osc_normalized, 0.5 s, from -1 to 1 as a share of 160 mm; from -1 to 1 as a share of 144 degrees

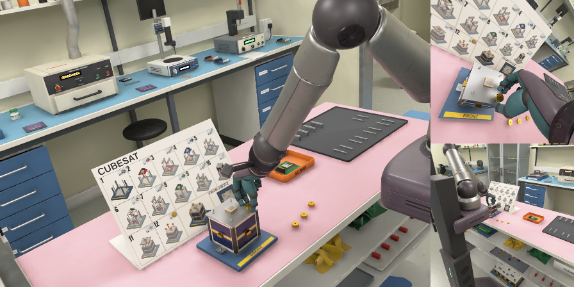R 469 237 988, 0 0 -100, 97 -23 0, 27, tips 15 25 124, 24 67 125, 6 68 125, -10 41 65, -22 39 59. Base. Camera -223 833 1585, 73 -55 -41, -64 -75 -14

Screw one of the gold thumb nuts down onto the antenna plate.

[0.003, 0.001, -0.001, 0.001, -0.001, 0.417, 0.43, 0.000, 0.000, 0.000, 0.000, 0.000, 0.000, 0.000, 0.000, 0.000, 0.000, 0.000, 0.000, 0.000, 0.000, 0.000, 0.000, 0.000, 0.000]
